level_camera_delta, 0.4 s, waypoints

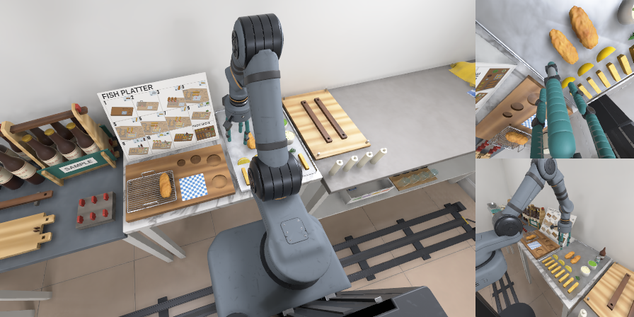R 3 710 577, 0 100 -1, 96 0 29, 64. Base. Camera 803, 0 84 55, 100 0 0

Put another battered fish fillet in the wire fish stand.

R560525545500499499500
